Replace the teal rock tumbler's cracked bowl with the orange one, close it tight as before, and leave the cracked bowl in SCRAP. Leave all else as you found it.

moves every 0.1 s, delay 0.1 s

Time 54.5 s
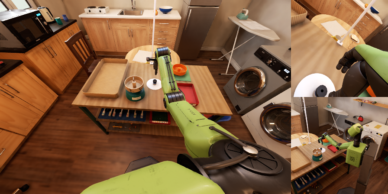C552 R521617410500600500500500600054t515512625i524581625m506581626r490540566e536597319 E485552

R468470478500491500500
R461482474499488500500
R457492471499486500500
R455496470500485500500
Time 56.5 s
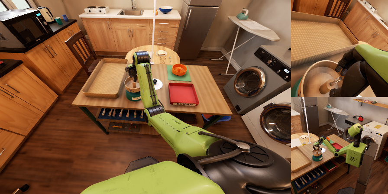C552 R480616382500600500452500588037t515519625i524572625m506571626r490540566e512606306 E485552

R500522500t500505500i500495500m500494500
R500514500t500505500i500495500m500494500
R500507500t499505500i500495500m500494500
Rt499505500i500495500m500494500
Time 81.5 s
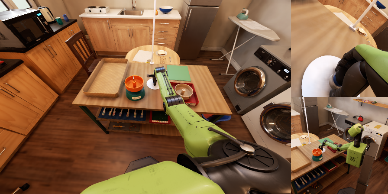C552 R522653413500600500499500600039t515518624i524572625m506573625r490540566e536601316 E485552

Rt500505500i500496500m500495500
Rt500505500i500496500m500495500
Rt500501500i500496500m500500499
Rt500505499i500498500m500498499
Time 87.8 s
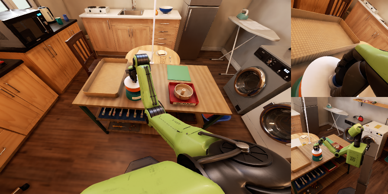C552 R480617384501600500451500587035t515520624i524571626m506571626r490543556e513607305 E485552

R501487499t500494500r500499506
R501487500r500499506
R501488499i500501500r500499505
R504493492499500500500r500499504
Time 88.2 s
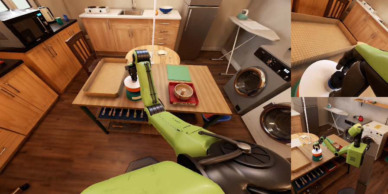C552 R480612384500600500452500588052t514513624i524580625m506581626r490541563e512605307 E485552

R508497486499501500500m501500500
R513500492500503500500
R516500502500505500500
R519500500499506500500i499494500m500496499
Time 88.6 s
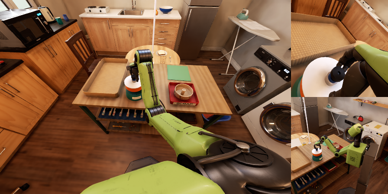C552 R485610381500600500456500590056t514513624i525586626m507582626r490540566e515607306 E485552

R519500493499505500500i498492500
R514501485500502500500i498489500m500499500
R506500479500499500500i499488499
R494500477500495500500i501488499m500501500
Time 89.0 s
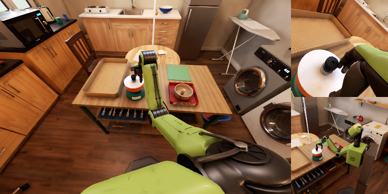C552 R490610377500600500460500592054t514513624i522584626m507580625r490540566e517610304 E485552

R484500480500491499500
R478500484499490499500
R476500490499490500500i501503500
R475502502499492500500i501505501
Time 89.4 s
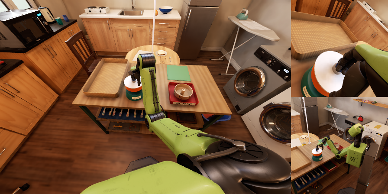C552 R485610370500600500450500587047t514513624i523575625m505576624r490540566e513612301 E485552

R477503514i500505501m501506501
R487503521500500500500m501508502
R499503523500503500500m500510502
R510502519500506500500m499508502
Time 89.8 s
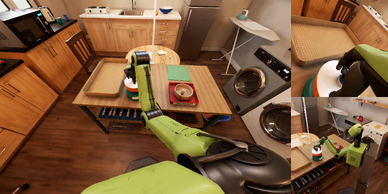C552 R478610375500600500446500584051t515513625i524580626m508579625r490540566e510608303 E485552

R517501514500507500500
R520501510500508500500m498499500
R520501508500508500500m498496500
R521501502500507500500m498495499
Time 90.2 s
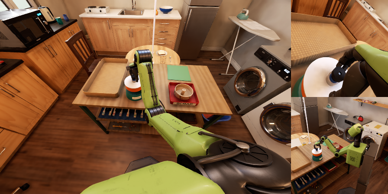C552 R485610381500600500456500590058t514513624i525587626m506585626r490540566e515607306 E485552

R520501494500505500500i498492500m500496499
R515500486i499489499
R507500479500499499500i499487499m501498500
R495500477500495499500i501487499
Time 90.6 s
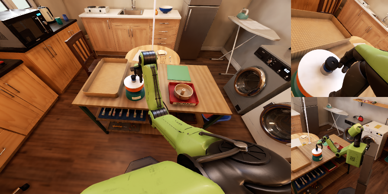C552 R490611376500600500459500591053t514513624i522581625m506581625r490540566e517611303 E485552

R484499479499492500500
R477500485499490500500i502499500
R476501492500490500500i501504501
R477502503500492500500i500505501m501505501
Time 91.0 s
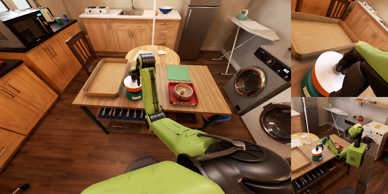C552 R484610370500600500450500586047t514513624i524575624m505575625r490540566e513612301 E485552

R479503514i500505501m501507501
R488503521499500500500m501509501
R499503523499504500500m500510502
R510502519500506500500m499508502
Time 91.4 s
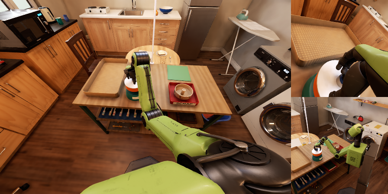C552 R478610375500600500446500584051t515513625i524580626m508579625r490540566e510609303 E485552

R517501513500507500500m498504501
R520501510500508500500m498500500
R520501509500508500500m498496499
R521501503500506500500m499495499
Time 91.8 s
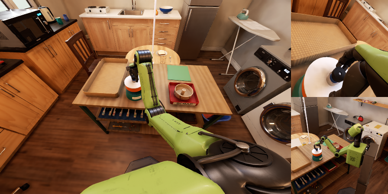C552 R483611380500600500455500589058t515513624i526586626m506586626r490540566e513607305 E485552

R520500495500505500500i497492499m500495499
R516500485i497489499
R508500479500499499500i498487499
R496500477500495499500i500487499
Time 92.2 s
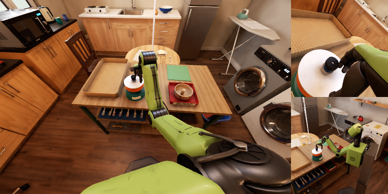C552 R490611376500600500459500591053t514513624i521582625m506581625r490540566e517611303 E485552

R485499480500492500500i501493500
R477500485499490500500i502497500
R476500491499490500500i502503501
R476502502499492500500i501505501
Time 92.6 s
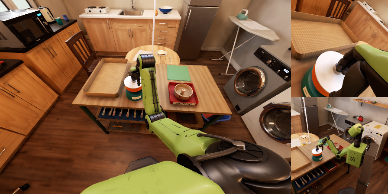C552 R483610370500600500448500585047t514513624i523575625m505576624r490540566e511612300 E485552

R479503514m501506502
R489502521500501500500i500503500m501508502
R500502523500504500500m501509502
R510502519500506500500m500508502
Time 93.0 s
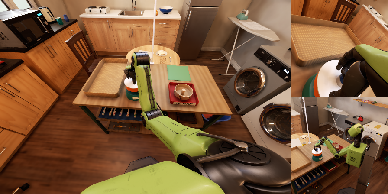C552 R478611375500600500446500584051t515513625i523580625m508579625r490540566e510609303 E485552

R516501514500507500500
R511501512m498499500
R502500511m498496499
R499500508m499496499
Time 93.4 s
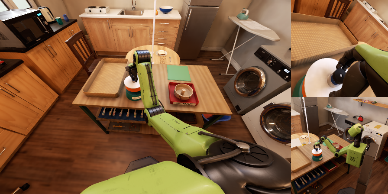C552 R481611381500600500452500588055t515513624i524581625m507585626r490540566e512607306 E485552

Rm500496499
hold
hold
R503500495
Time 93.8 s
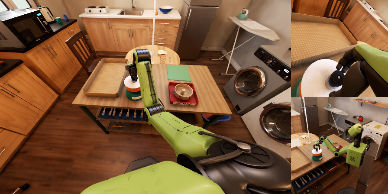C552 R481611382500600500452500588053t515513624i524581625m507581625r490540566e512606307 E485552

R506501491500501500500
R511501496500503500500
R515501503500505500500i500497500
R519501500499506500500i499494500m499496500
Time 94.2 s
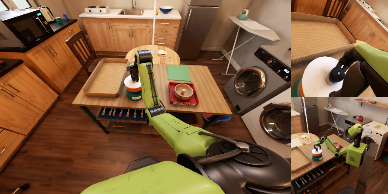C552 R484611381500600500455500589056t515513624i525586625m507582625r490540566e514607305 E485552

R519500493499505500500i499492500m500499500
R514500484i499490500
R506500478500499500500i499488500
R494500477500495500500i500488500
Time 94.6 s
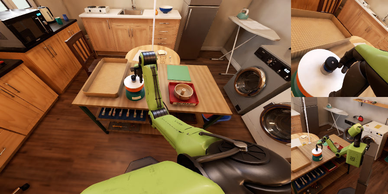C552 R490611377500600500460500592054t514513624i522585625m507580625r490540566e517610304 E485552

R484499479500491499500
R477499484499489499500i502497500
R475500490499490500500i501502500m500501500
R475503502499492500500i501505500
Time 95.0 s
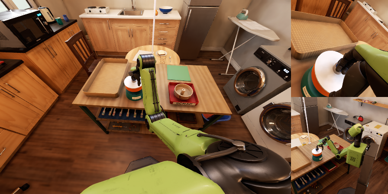C552 R485611370500600500450500586047t514513624i523575625m506576624r490540566e514612301 E485552

R478503514m501506501
R488503521499500500500m501508502
R499503523500504500500m500511503
R510503519500506500500i500501500m499510502
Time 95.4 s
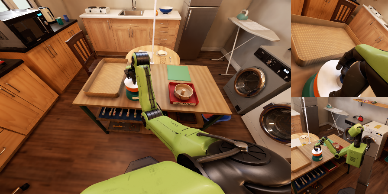C552 R478611377500600500447500585052t515513625i524580625m508581625r490540566e511608304 E485552

R517502513500507500500
R520500510500508500500m497500500
R520500508500508500500m498496500
R523500504500508500500i498495500m499495499
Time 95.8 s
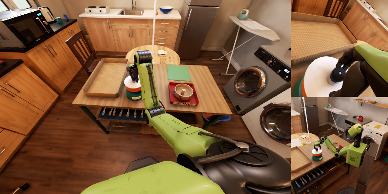C552 R484611380500600500454500589058t515513624i526586625m506586626r490540566e514608305 E485552

R527500497500507500500i497492500m500495499
R521500484i497489500m501496499
R509499474500499500500
R494499473500494500500i500499500
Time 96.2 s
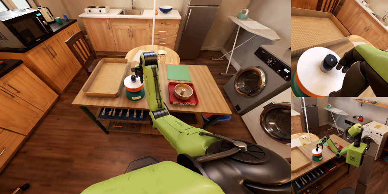C552 R491611376500600500461500592052t514513624i523578625m506581625r490540566e518611304 E485552

R483500478500491500500i501502500
R476501484499489500500i501503500
R473500490499488500500
R472500504500491500500
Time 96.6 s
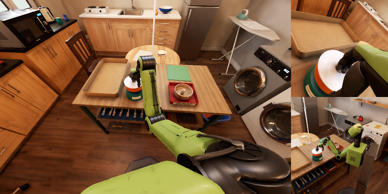C552 R484611368500600500449500586051t514513624i524580625m506579625r490540566e513614299 E485552

R474500518500495500500
R485501527500500500500
R499501529500505500500
R512500522500508500500
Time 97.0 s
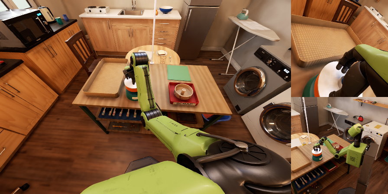C552 R476612376500600500445500583052t514513624i524580625m506580625r490540566e509608302 E485552

R517499514501507500500
R510500510503499497500
R499500509504490494500
R495501505508482490500
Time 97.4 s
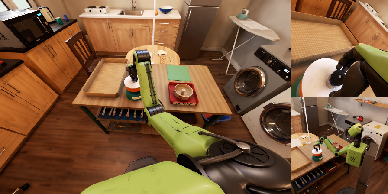C552 R481612382503600502447500585052t514513624i524580625m507580625r490540566e512606306 E485552

R496501500511477487500
R498501497513475487500
R499501496514477487500
R499501497513482490500
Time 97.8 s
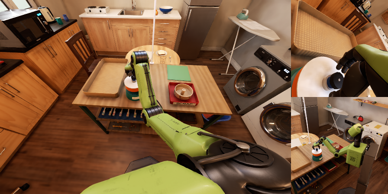C552 R480612383517596522422500563052t514513624i524580625m507580625r490540566e510606305 E485552

R499501498510487493500
hold
R500500500501498499500
hold
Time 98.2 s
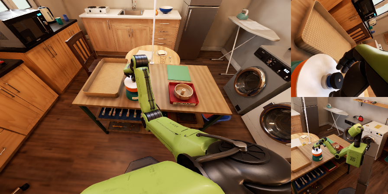C552 R480612383521591536413500549052t514513624i524580625m507580625r490540566e509610301 E485552

R500500500500500500500
Rt501504500i500496500m500496500
Rt501512500i500488500m500488500
R500499500t500512500i500488500m500488500
Rt500511500i500490500m500490500
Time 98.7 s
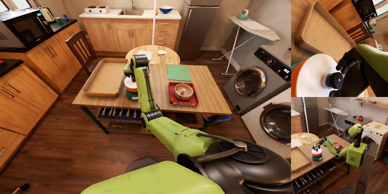C552 R480612383521591536413500549044t515517625i524576625m507576625r490540566e509609301 E485552

R500500500t500503499i500499499m500499499
R500500500497504502500t501509498i499497499m500498499r500500498
R500500501493508504500t501515495i499494498m499495497r500500497
R500499503490513507500t501515496m499493498
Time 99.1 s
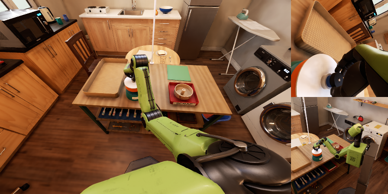C552 R480612383520592534414500551031t515523624i524569625m507570625r490540565e509609302 E485552

R501499503489517509500t502513497i499493499r500500497
R501499503489519510500t503515497i499493499m500492499r500500497
R501499503489521511500t504516496i499492498m500492498
R502499503490522512500t505518496r500500497
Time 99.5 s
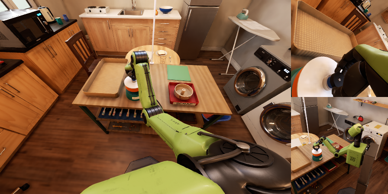C552 R480612383514598515428500569029t513524624i524567625m506568625r490540561e510606305 E485552

R503499502491522512500t506518496
R503499502492522512500
R503500501494522513500t508517496r500501498
R503500501495522514500
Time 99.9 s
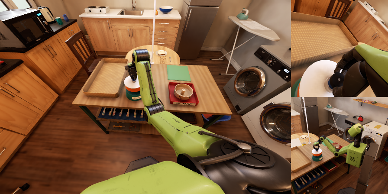C552 R480612383499600499454500589028t511525624i524567625m506568625r490540559e512605307 E485552

R503500501496522514500
R504500500496521514500t510517496i498492498m500492498r500501499
R504501500497520514500
R503501500499516512500t511517496r500501499
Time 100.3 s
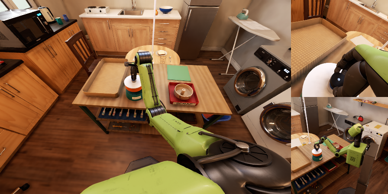C552 R480612384475597497487500599028t510525624i525567625m506568625r490542557e515609304 E485552

R502500499500511509500
R501500500500506505500t513517496
hold
R500500500
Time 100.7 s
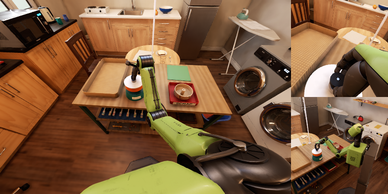C552 R480612383464593500501500600028t510525624i524568625m507568625r490543556e516611303 E485552

hold
Rt510513497i498493498m499493497
Rt504504499i499498499m500498499
R500498500t500499500i500501500m500501500
R500492500500497497500t500498500i500502500m500502500
R500485501500494495500t500497500i500503500m500503500
R505476500500491491500t500496500i500504500m500504500
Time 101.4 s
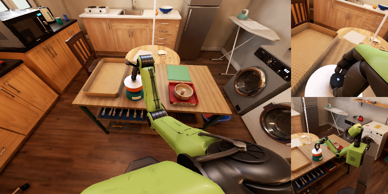C552 R480611383466594500499500600032t510523624i524570625m507570625r490543556e516610303 E485552

R513472499501490488500t502489500i500512500m500511500r500498504
R527476498502490486500t504488501i500513500m500512500r500499505
R538485496502491485500r500499505
R544491495502493485500t503495500r500499506
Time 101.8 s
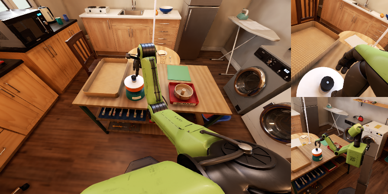C552 R487600383481598498485500599051t512514624i524580625m507580625r490541559e517604310 E485552

R543493495502495487500r500499505
R535495497501501492500
R525497498500505497500
R514499499500504499500r500500501
